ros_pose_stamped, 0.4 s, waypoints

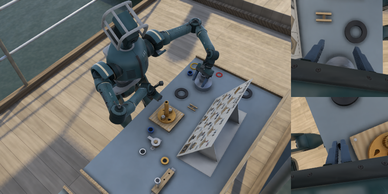R 259 47 59, 3 50 -86, 100 -6 0, 8. L 388 289 118, -4 -51 -86, -100 9 0, 72. Base. Camera 1083 -711 1458, -50 39 -78, 67 74 -7
right_pose: {position: {x: 0.2594, y: 0.0473, z: 0.0595}, orientation: {x: -0.704, y: -0.661, z: -0.188, w: 0.180}}
right_gripper: {position: 0.0079}
left_pose: {position: {x: 0.3882, y: 0.2892, z: 0.1180}, orientation: {x: 0.652, y: -0.711, z: 0.179, w: 0.194}}
left_gripper: {position: 0.0717}
base: {forward: 0.0000, left: 0.0000, turn_left: 0.000}

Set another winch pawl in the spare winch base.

right_pose: {position: {x: 0.3055, y: -0.0044, z: 0.0750}, orientation: {x: -0.811, y: -0.525, z: -0.214, w: 0.143}}
right_gripper: {position: 0.0000}
left_pose: {position: {x: 0.3883, y: 0.2893, z: 0.1182}, orientation: {x: 0.652, y: -0.711, z: 0.179, w: 0.194}}
base: {forward: -0.0002, left: 0.0001, turn_left: 0.000}
